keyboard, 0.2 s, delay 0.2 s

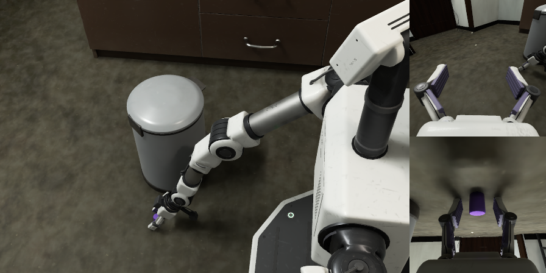R -250 1642 967, -53 85 9, -16 0 -99, 54. L -237 1308 461, -64 7 76, 76 15 63, 96. Camera 1660, -4 78 63, 100 5 0

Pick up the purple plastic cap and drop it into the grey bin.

R> x37
